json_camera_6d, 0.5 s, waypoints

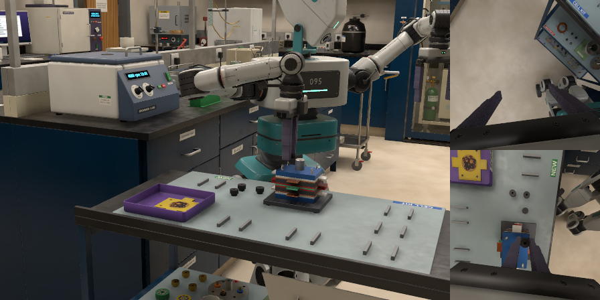R 182 14 1546, -1 97 24, 49 -21 85, 23. L 713 -180 1853, -1 97 24, -92 9 -39, 128. Base. Camera 521, 1 -97 -24
{"right": {"position": [0.182, 0.014, 1.546], "rotation": [-0.872, -0.128, 0.473, 0.490, -0.206, 0.847], "gripper": 0.023}, "left": {"position": [0.713, -0.180, 1.853], "rotation": [0.398, 0.224, -0.890, -0.918, 0.088, -0.388], "gripper": 0.128}, "base": [0.000, 0.000, 0.000]}

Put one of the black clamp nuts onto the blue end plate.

{"right": {"position": [0.182, 0.025, 1.549], "rotation": [-0.869, -0.127, 0.478, 0.494, -0.206, 0.844], "gripper": 0.014}, "left": {"position": [0.712, -0.180, 1.853], "rotation": [0.398, 0.224, -0.890, -0.918, 0.088, -0.388], "gripper": 0.128}, "base": [0.000, 0.000, 0.000]}
